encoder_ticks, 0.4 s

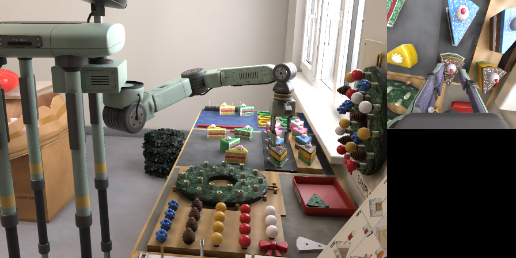R joints -52 100 81 86 80 99 55, 779 84 101, 0 0 -100, 100 1 0, 34. Torso joints 543. Base. Camera 412 -1306 553, 3 96 -29, 100 -3 1
1451,3189,2970,3024,2961,3179,2669,34,543,0,0,2048

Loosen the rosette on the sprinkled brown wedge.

1447,3168,2990,3040,2979,3157,2664,29,543,0,0,2048
